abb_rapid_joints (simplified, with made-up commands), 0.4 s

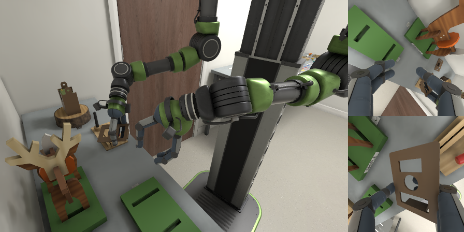R joints 28 -10 90 58 -65 93, 451 -284 892, 23 17 -96, -74 -61 -28, 32, tips 0 -27 145, 12 22 144, -12 22 144. L joints -27 -7 99 51 -38 114, 485 -69 996, 35 -36 -87, 35 -81 47, 42, tips 0 29 144, 12 -30 146, -12 -30 146. Torso joints 816. Base. Camera 715 191 1312, -66 -54 -52, -65 76 5
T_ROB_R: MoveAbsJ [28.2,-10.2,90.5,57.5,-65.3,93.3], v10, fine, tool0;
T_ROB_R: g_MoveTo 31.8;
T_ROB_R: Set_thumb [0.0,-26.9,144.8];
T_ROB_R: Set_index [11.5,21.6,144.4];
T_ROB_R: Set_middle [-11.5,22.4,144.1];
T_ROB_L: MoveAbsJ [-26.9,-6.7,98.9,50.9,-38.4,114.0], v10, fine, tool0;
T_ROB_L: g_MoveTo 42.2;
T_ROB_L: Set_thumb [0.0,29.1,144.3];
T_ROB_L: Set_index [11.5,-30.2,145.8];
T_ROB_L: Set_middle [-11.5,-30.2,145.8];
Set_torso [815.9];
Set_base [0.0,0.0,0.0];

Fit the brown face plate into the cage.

T_ROB_R: MoveAbsJ [25.2,-9.7,86.0,67.7,-56.2,105.3], v150, fine, tool0;
T_ROB_R: g_MoveTo 16.9;
T_ROB_R: Set_thumb [0.0,-8.8,138.9];
T_ROB_R: Set_index [11.5,17.8,144.1];
T_ROB_R: Set_middle [-11.5,16.1,144.0];
T_ROB_L: MoveAbsJ [-32.6,-7.7,84.3,108.2,-27.6,68.9], v600, fine, tool0;
T_ROB_L: g_MoveTo 49.8;
T_ROB_L: Set_thumb [0.0,33.9,145.7];
T_ROB_L: Set_index [11.5,-32.6,147.1];
T_ROB_L: Set_middle [-11.5,-32.6,147.1];
Set_base [0.1,0.0,0.0];
